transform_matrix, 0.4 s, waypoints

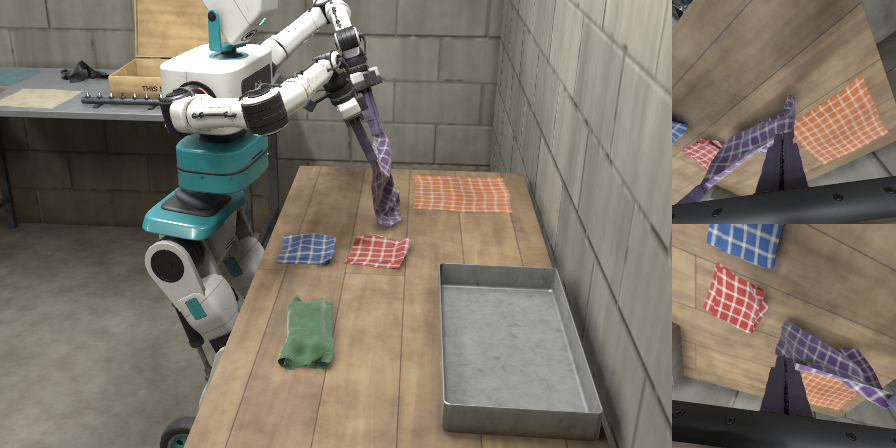R 465 -47 204, 38 18 -91, -41 91 0, 2. L 427 167 204, 37 -14 -92, 34 94 0, 2. Base. Camera 914 -1910 876, -25 88 -41, 96 28 0
right matrix: -0.826 -0.412 0.385 0.465 -0.373 0.911 0.176 -0.047 -0.423 0.001 -0.906 0.204; gripper: 0.002
left matrix: -0.867 0.337 0.366 0.427 0.309 0.942 -0.135 0.167 -0.390 -0.005 -0.921 0.204; gripper: 0.002
base: 0.000 0.000 0.000

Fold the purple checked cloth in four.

right matrix: -0.828 -0.413 0.379 0.432 -0.375 0.911 0.172 -0.053 -0.416 0.000 -0.909 0.167; gripper: 0.005
left matrix: -0.895 0.337 0.293 0.394 0.319 0.941 -0.108 0.161 -0.312 -0.003 -0.950 0.167; gripper: 0.000
